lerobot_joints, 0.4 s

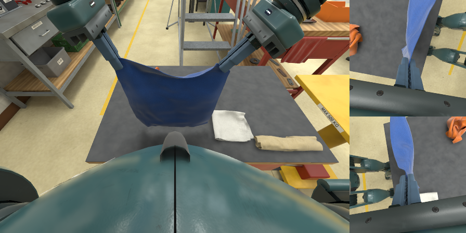R joints 102 58 -78 117 -57 75 -28, 379 -118 1122, 0 58 -81, 100 -1 0, 3. L joints 141 44 -120 112 -47 74 -34, 385 137 1123, 1 -24 -97, -100 0 -1, 2. Torso joints 382. Base. Head 0 54. Camera 102 0 1300, 58 0 -81, 0 -100 0
{"right_j1.pos": 102.1, "right_j2.pos": 58.1, "right_j3.pos": -78.0, "right_j4.pos": 116.6, "right_j5.pos": -57.2, "right_j6.pos": 75.0, "right_j7.pos": -27.8, "right_grip.pos": 3, "left_j1.pos": 140.8, "left_j2.pos": 43.7, "left_j3.pos": -119.9, "left_j4.pos": 111.8, "left_j5.pos": -47.4, "left_j6.pos": 74.2, "left_j7.pos": -34.0, "left_grip.pos": 2, "t1.pos": 382.4, "forward.pos": 0.0, "left.pos": 0.0, "turn_left.pos": 0.0, "pan.pos": 0.1, "tilt.pos": 54.4}

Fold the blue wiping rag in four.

{"right_j1.pos": 101.9, "right_j2.pos": 57.3, "right_j3.pos": -78.2, "right_j4.pos": 115.3, "right_j5.pos": -57.7, "right_j6.pos": 75.3, "right_j7.pos": -28.4, "right_grip.pos": 5, "left_j1.pos": 140.1, "left_j2.pos": 43.1, "left_j3.pos": -119.9, "left_j4.pos": 110.5, "left_j5.pos": -47.8, "left_j6.pos": 74.3, "left_j7.pos": -34.7, "left_grip.pos": 2, "t1.pos": 382.4, "forward.pos": 0.0, "left.pos": -0.1, "turn_left.pos": 0.0, "pan.pos": 0.1, "tilt.pos": 54.4}
